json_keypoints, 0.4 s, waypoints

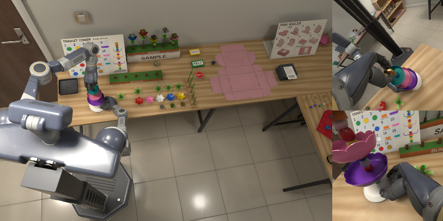R 505 28 34, -4 77 -64, 100 7 1, 29, tips 18 16 124, 16 78 125, 6 44 72, -9 41 64, -22 39 58. L 505 65 298, 0 -1 -100, 100 5 0, 20, tips 16 -31 123, 24 -65 124, 6 -68 124, -10 -43 56, -22 -42 51. Base. Camera -198 -405 1685, 41 -1 -91, 17 -98 8
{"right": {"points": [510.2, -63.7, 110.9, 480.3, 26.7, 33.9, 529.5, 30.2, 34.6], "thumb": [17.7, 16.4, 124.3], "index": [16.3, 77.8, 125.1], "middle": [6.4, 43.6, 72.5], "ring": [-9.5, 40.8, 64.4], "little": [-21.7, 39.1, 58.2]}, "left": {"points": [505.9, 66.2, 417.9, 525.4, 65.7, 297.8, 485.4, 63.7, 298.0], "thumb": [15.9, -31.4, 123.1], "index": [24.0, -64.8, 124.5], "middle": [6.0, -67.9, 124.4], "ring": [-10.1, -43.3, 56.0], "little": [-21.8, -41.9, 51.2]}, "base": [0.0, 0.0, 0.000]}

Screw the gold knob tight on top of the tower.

{"right": {"points": [509.1, -63.4, 105.8, 476.6, 26.4, 28.8, 526.9, 30.4, 28.7], "thumb": [14.6, 16.4, 124.3], "index": [14.8, 78.5, 125.1], "middle": [6.4, 43.7, 71.9], "ring": [-9.5, 40.9, 64.5], "little": [-21.3, 39.0, 57.3]}, "left": {"points": [505.3, 65.2, 417.7, 517.3, 65.7, 297.7, 493.1, 64.8, 297.7], "thumb": [14.1, -56.4, 113.0], "index": [22.4, -55.1, 121.5], "middle": [5.9, -55.5, 120.1], "ring": [-10.1, -43.7, 55.4], "little": [-21.1, -41.0, 52.0]}, "base": [0.2, -0.3, 0.000]}
